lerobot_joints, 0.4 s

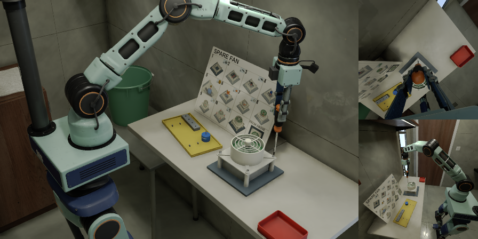R joints 10 47 -34 65 25 75 168, 573 -287 258, 0 0 -100, -49 -87 0, 31. Torso joints 445. Base. Camera -381 -992 955, 51 67 -54, 80 -61 0
{"j1.pos": 9.9, "j2.pos": 47.4, "j3.pos": -34.1, "j4.pos": 65.2, "j5.pos": 25.2, "j6.pos": 74.6, "j7.pos": 167.7, "grip.pos": 22, "t1.pos": 444.9, "forward.pos": 0.0, "left.pos": 0.0, "turn_left.pos": 0.0}

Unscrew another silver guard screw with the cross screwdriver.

{"j1.pos": 10.5, "j2.pos": 47.3, "j3.pos": -32.5, "j4.pos": 66.0, "j5.pos": 24.1, "j6.pos": 73.2, "j7.pos": 160.8, "grip.pos": 0, "t1.pos": 445.0, "forward.pos": -0.2, "left.pos": 0.1, "turn_left.pos": 0.0}
